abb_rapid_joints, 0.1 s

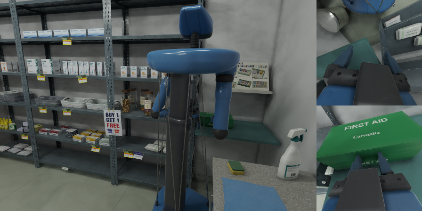R joints -28 -20 117 -1 -32 1, 468 -15 73, 82 41 -40, 45 -89 0, 50. L joints -48 -28 143 -6 -104 -143, 234 76 55, 20 -8 -98, 17 99 -4, 93. Torso joints 697. Base. Camera -1097 -694 594, 72 66 -23, 68 -74 2
T_ROB_R: MoveAbsJ [-27.6,-19.6,117.4,-1.4,-31.5,1.4], vmax, fine, tool0;
T_ROB_R: g_MoveTo 50.0;
T_ROB_L: MoveAbsJ [-48.5,-28.3,143.1,-5.9,-103.8,-142.8], vmax, fine, tool0;
T_ROB_L: g_MoveTo 92.7;
Set_torso [696.5];
Set_base [0.0,0.0,0.0];

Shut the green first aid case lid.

T_ROB_R: MoveAbsJ [-27.6,-19.5,116.7,-1.3,-32.1,1.5], vmax, fine, tool0;
T_ROB_R: g_MoveTo 48.9;
T_ROB_L: MoveAbsJ [-48.3,-28.2,143.2,-5.9,-103.8,-143.0], vmax, fine, tool0;
Set_base [-0.1,0.0,0.0];
